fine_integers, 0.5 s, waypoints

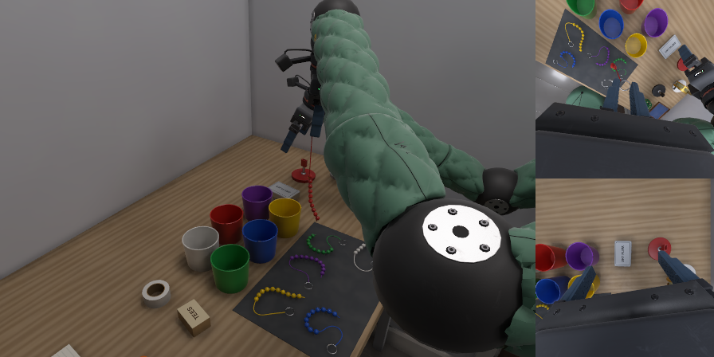R 1016 -245 193, 42 -4 -91, -1 -100 4, 110. L 886 -58 322, 11 -3 -99, 29 -96 6, 19. Camera 635 622 631, 41 -75 -52, -88 -47 0
101559,-24524,19274,30264,-45,6594,11000,88601,-5799,32180,30559,4549,1674,1861

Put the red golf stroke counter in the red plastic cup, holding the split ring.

101540,-24529,19269,30263,-42,6594,11000,102383,-1725,32136,30547,4562,1812,0
